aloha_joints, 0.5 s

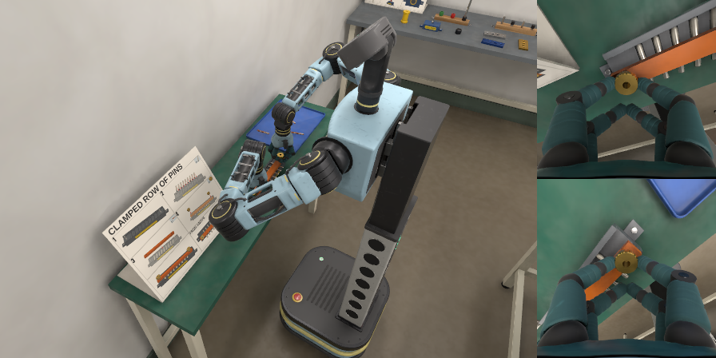R joints 87 36 -113 115 77 -68 -146, 377 -105 61, 0 0 -100, -68 -73 0, 22, tips 18 -19 131, 19 19 131, -19 6 126, -19 -6 126. L joints 51 44 -77 121 59 -91 143, 355 123 61, 0 0 -100, -35 -94 0, 22, tips 18 19 131, 19 -19 131, -19 -6 126, -19 6 126. Torso joints 696. Base. Camera -191 911 1134, 37 -59 -72, -85 -53 1
[0.894, 0.773, -1.351, 2.108, 1.028, -1.580, 2.495, 0.20, 0.018, 0.019, 0.131, 0.019, -0.019, 0.131, -0.019, -0.006, 0.126, -0.019, 0.006, 0.126, 1.517, 0.636, -1.977, 1.999, 1.338, -1.193, -2.543, 0.19, 0.018, -0.019, 0.131, 0.019, 0.019, 0.131, -0.019, 0.006, 0.126, -0.019, -0.006, 0.126, 0.696, 0.000, 0.000, 0.000]

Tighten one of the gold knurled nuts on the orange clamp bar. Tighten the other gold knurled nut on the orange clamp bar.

[1.063, 0.805, -1.500, 2.059, 1.118, -1.477, 1.237, 0.06, 0.018, 0.004, 0.126, 0.019, 0.003, 0.122, -0.019, 0.001, 0.123, -0.019, -0.001, 0.123, 1.436, 0.622, -1.873, 1.912, 1.329, -1.258, -1.389, 0.06, 0.018, -0.004, 0.126, 0.019, -0.003, 0.122, -0.019, 0.000, 0.124, -0.019, 0.000, 0.124, 0.696, 0.000, 0.000, 0.000]
